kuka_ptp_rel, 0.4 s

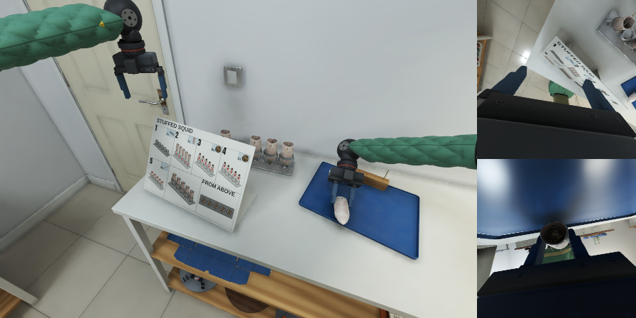R joints 91 53 -121 90 136 -98 -134, 637 -372 40, -79 29 -54, -34 -94 0, 44. L joints 105 51 -93 97 -80 97 -133, 806 298 375, 0 0 -100, 0 -100 0, 110. Torso joints 731. Base. Camera 151 -1 641, 77 0 -63, 0 -100 0

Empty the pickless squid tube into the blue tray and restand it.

R: PTP_REL {A1 -0.53, A2 -1.07, A3 -0.55, A4 -2.04, A5 3.04, A6 -2.86, A7 -1.05}
R: GRIP(34.3)
